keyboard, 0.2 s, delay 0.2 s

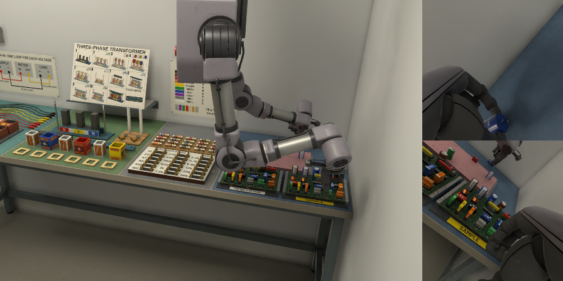R 415 727 1189, 6 100 2, 26 -3 97, 38, tips 15 21 125, 23 73 125, 5 73 125, -11 40 66, -27 38 59. L 441 826 1814, -20 98 5, -31 -2 -95, 9, tips 14 -29 124, 22 -63 125, 5 -44 66, -12 -41 58, -27 -39 53. Base. Camera 844, 1 42 91, 100 -3 0

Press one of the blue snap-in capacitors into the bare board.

R> d3 r8 w10 i2 q1 l4 L> d3 r12 s28 k7 q4 x9 middle 0 -1 -2 ring 0 -1 -1 little 0 -1 -2
